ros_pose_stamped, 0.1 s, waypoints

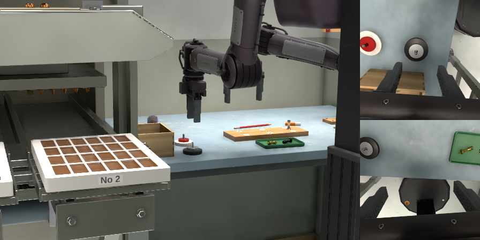R 443 8 962, 0 0 -100, 0 -100 0, 110. L 498 161 903, 0 0 -100, -99 17 0, 58. Camera -1181 1053 1272, 88 -44 -20, -45 -89 0
right_pose: {position: {x: 0.4434, y: 0.0083, z: 0.9619}, orientation: {x: 1.000, y: 0.000, z: -0.001, w: 0.001}}
right_gripper: {position: 0.1100}
left_pose: {position: {x: 0.4981, y: 0.1611, z: 0.9033}, orientation: {x: 0.645, y: -0.764, z: -0.001, w: 0.001}}
left_gripper: {position: 0.0580}

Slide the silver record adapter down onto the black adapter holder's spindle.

finished: true
